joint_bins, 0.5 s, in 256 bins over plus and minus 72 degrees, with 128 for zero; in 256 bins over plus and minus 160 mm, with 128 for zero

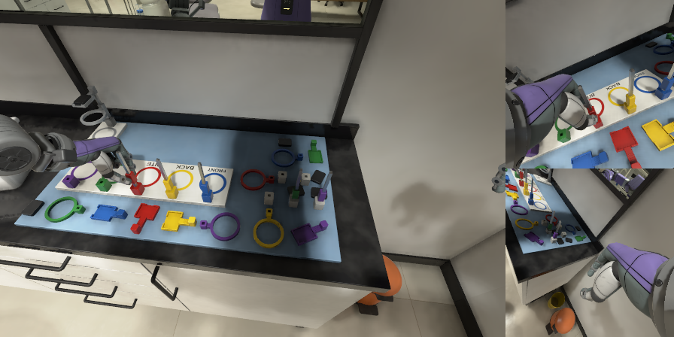R joints 49 110 -45 121 116 -42 -24, 346 -372 204, 0 0 -100, 84 54 0, 17, tips 15 24 124, 15 69 125, 7 43 74, -10 40 66. L joints 40 87 -47 116 68 -36 41, 414 327 84, -1 -25 -97, -100 1 0, 2, tips 16 -34 124, 16 -58 125, 6 -45 64, -10 -43 56. Torso joints 519. Base. Head 6 49. Camera 105 8 497, 65 7 -75, 10 -99 0

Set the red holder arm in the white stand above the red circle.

128 128 128 128 128 128 128 45 128 128 128 128 128 128 128 128 128 128 128 128 127 127 127 127 126 129 128 0 128 128 128 128 128 128 128 128 128 128 128 128 128 128 128 128 128 128
